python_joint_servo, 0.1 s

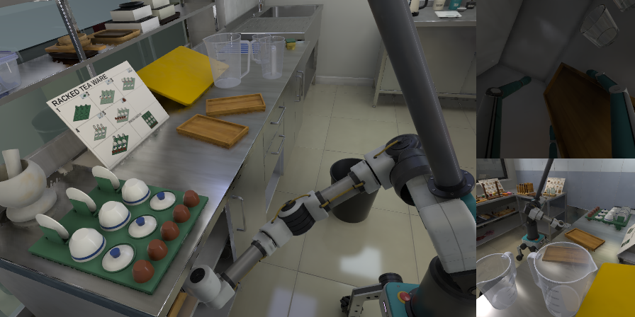R joints 87 -10 -76 41 -19 -57 -89, 1020 104 610, 93 -14 -34, -33 5 -94, 144, tips 0 -67 204, 76 36 202, -76 36 201. Torso joints 47. Base. Camera 513 567 1475, 18 -79 -59, -98 -16 -9
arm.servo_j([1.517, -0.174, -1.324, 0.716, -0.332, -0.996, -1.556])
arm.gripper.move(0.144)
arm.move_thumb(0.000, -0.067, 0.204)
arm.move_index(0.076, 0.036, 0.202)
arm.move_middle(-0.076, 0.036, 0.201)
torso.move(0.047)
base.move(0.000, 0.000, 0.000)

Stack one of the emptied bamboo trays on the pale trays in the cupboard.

arm.servo_j([1.517, -0.187, -1.336, 0.667, -0.339, -0.961, -1.531])
arm.gripper.move(0.129)
arm.move_index(0.050, 0.029, 0.206)
arm.move_middle(-0.049, 0.028, 0.205)
